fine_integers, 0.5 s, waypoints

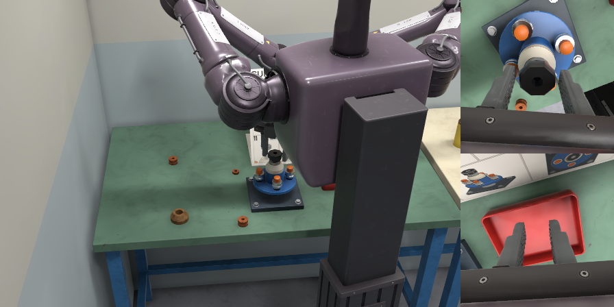R 356 -196 112, 0 0 -100, -38 -92 0, 27. L 300 60 146, -1 0 -100, -69 -72 0, 50. Base. Camera -929 546 1047, 79 -23 -56, -29 -96 -2
35645,-19636,11181,-30808,6096,29,2678,29968,6003,14595,29134,-11710,-99,5002,0,0,0

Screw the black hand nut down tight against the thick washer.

35648,-19646,11209,-30801,6097,27,2678,29878,6050,14550,31149,4079,-60,5002,-9,10,-2
